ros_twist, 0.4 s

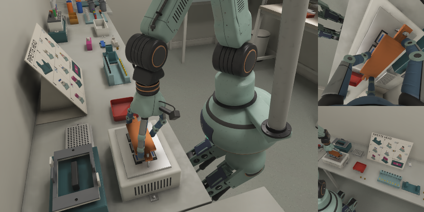R 298 214 120, 0 0 -100, 99 15 0, 98, tips 0 -7 146, 68 42 145, -71 43 144. Base. Camera 351 721 587, -13 -80 -59, -99 16 0

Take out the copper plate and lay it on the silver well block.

twist: {linear: {x: 0.021, y: -0.018, z: 0.087}, angular: {x: 0.00, y: 0.00, z: 0.00}}
gripper: {position: 0.083}
thumb: {thumb_x: 0.000, thumb_y: 0.000, thumb_z: 0.000}
index: {index_x: 0.000, index_y: 0.000, index_z: 0.000}
middle: {middle_x: 0.000, middle_y: 0.000, middle_z: 0.000}
cmd_vel: {linear: {x: 0.000, y: 0.000}, angular: {z: 0.000}}
